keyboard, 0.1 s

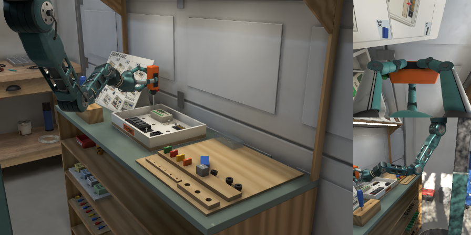R -123 351 1592, 83 -1 56, 26 -88 -40, 41, tips 0 -22 148, 18 11 148, -37 21 152. Base. Camera 1389, 0 32 95, 100 1 0

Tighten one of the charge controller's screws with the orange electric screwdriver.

> f3 x15
